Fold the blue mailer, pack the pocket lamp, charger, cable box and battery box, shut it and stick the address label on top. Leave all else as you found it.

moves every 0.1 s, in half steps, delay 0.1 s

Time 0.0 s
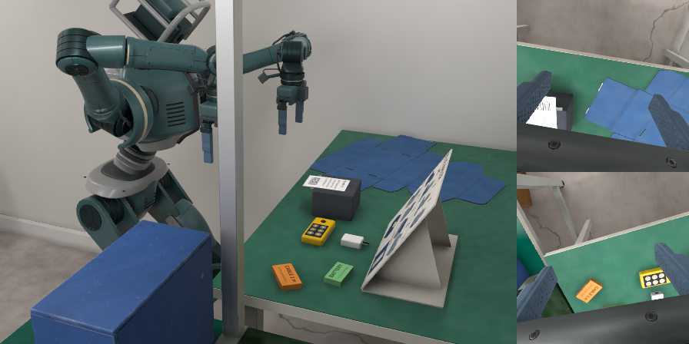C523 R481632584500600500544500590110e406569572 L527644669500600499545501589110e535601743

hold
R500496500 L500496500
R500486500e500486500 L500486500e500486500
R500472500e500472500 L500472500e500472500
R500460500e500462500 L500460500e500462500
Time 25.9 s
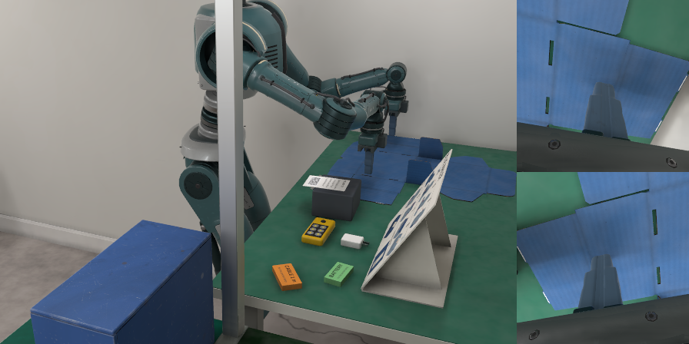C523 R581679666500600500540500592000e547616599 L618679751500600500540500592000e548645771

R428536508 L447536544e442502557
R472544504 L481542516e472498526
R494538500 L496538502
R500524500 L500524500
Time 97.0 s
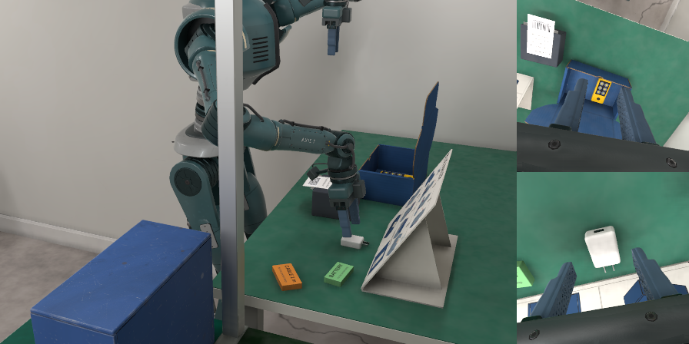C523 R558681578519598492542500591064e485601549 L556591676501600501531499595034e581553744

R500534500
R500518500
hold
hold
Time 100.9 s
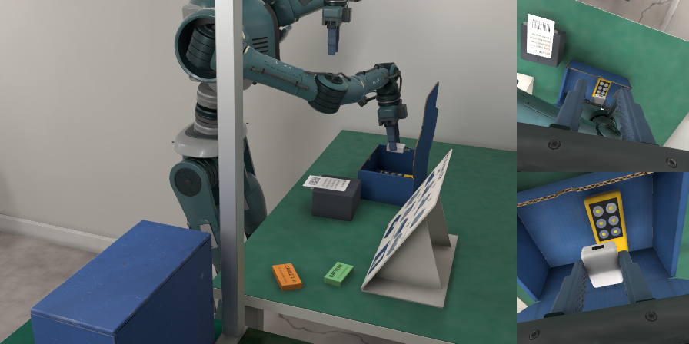C523 R603660670519598491541500591036e545603617 L556591676501600501531499595034e581553744

hold
R500500498
R500506500
R507534496
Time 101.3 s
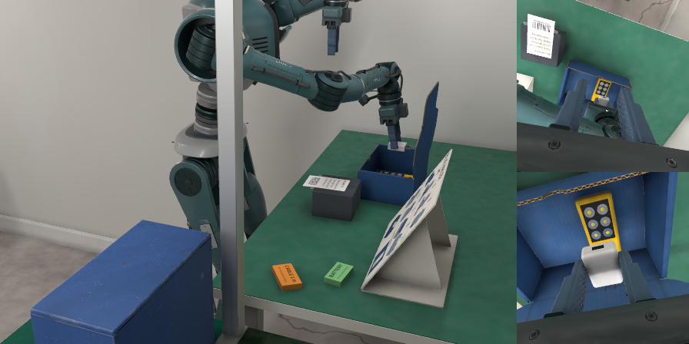C523 R604660671519598491541500591036e545603619 L556591676501600501531499595034e581553744

R515564493
R513576493
R510572498
R504558499
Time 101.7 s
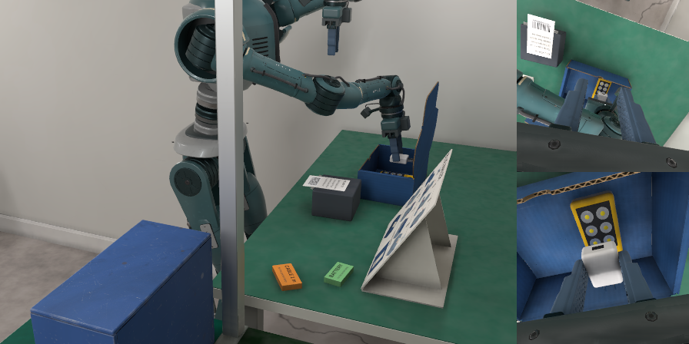C523 R606671670519598491541500591036e543607622 L556591676501600501531499595034e581553744

R502538500
R500518500
R500504500
hold
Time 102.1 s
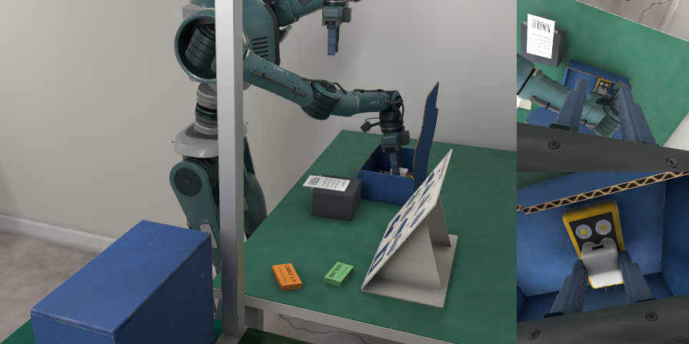C523 R607681670519598491541500591036e542611626 L556591676501600501531499595034e581553744

hold
hold
R500500500500502500509
hold
R500500500
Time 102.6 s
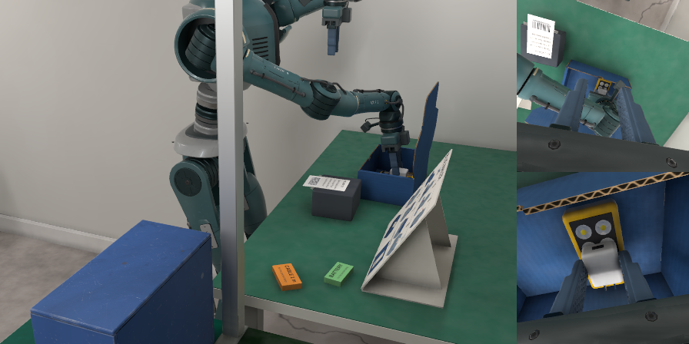C523 R607680670519598491541500591041e542611626 L556591676501600501531499595034e581553744

hold
R500494500
R500468500
R498436498e514472472
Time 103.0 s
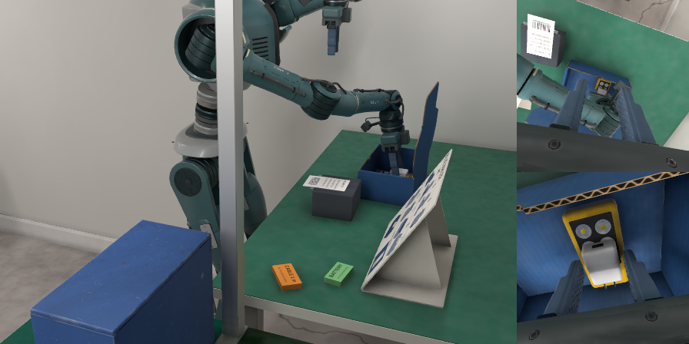C523 R607679670519598491542500591045e542611626 L556591676501600501531499595034e581553744

R489410496e515462458
R474404485500504502500
R454436451500512502500
R439476415500518502500
